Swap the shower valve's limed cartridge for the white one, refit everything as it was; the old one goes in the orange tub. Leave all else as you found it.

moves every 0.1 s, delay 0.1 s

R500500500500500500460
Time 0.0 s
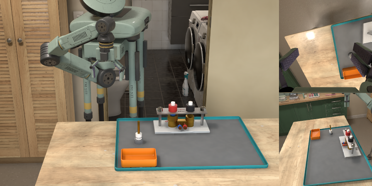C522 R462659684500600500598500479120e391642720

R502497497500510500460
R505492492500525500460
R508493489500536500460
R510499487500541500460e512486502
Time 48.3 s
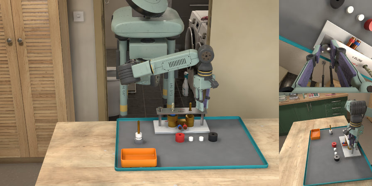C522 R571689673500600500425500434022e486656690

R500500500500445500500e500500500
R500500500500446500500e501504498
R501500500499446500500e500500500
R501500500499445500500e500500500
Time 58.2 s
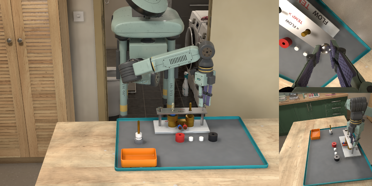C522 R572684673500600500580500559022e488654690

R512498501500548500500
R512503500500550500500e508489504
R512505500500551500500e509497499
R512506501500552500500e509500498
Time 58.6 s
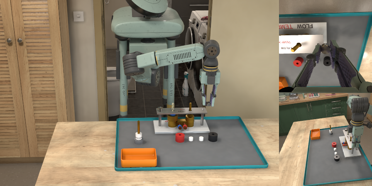C522 R578684673500600500598500480022e493646693

R512508501500552500500e509503497
R512509501499552500500e509504496
R512511500499551500500e508505496
R513514501500552499500e509506496
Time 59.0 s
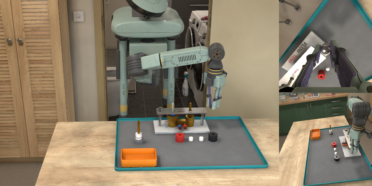C522 R582687673499600500563500422022e496647692

R512517501500552499500e508508495
R511524501500548500500e506506496
R510535500500541500500e505514493
R507537500500527500500e502523490
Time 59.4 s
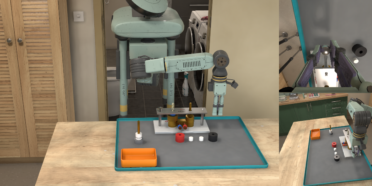C522 R588699674500600500487500401022e500651689

R503534500500513499500e499522491
R500525501
R499516501
R500508500500500500518
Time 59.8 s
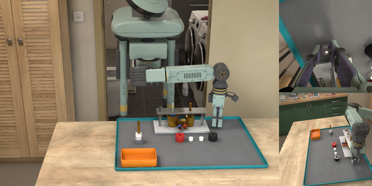C522 R589711674501600500476500403022e499658686

hold
hold
hold
hold
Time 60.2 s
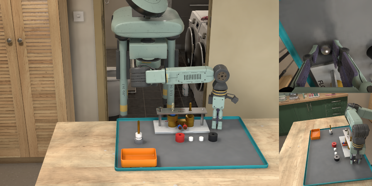C522 R589712674500600500476500403038e499659686

hold
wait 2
R500483500
R500465500500501500500
R498453500500503500500
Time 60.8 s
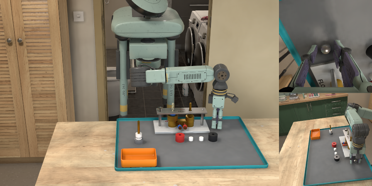C522 R589706674500600500475500403040e500655687

R494450500500507500500
R481454499500522500500
R466460498500538501500e476485511
R457470498500547501500e467490512
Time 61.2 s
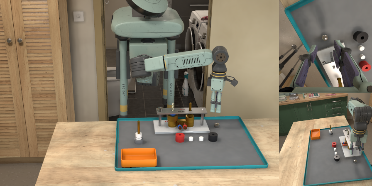C522 R585688674501600500460500408040e498647691

R455479497500551500500e463492514
R453484498501553500500e462493516
R452487498501554500500e461492520
R452491498501554501500e463497519
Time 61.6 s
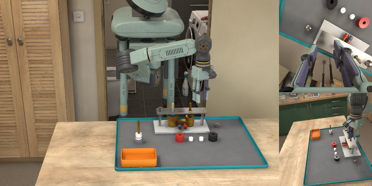C522 R565677673501600500408500461040e482643697

R453494498501554501500e464496522
R454498497500553500500e465501520
R454500498500552501500e466500523
R453504498501553501500e468497528
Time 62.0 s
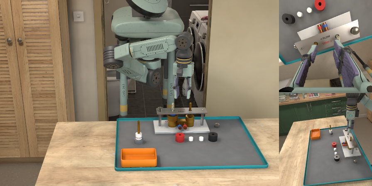C522 R544674672501600499409501541040e466642707

R456508498501550500500e470505523
R464516498500541500500e474509519
R474521498500529501500e481505516
R487515500501516501500
